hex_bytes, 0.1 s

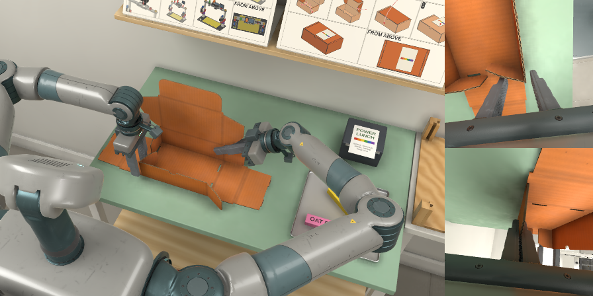R 3 1107 897, -79 55 28, -34 -1 -94, 2. L -233 1117 843, 1 100 0, -34 0 -94, 45. Base. Camera 1157, 1 78 63, 100 -1 0

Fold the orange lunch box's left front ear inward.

7FC801804800800800FFF6EC7647B77FF8907FFD74800800800
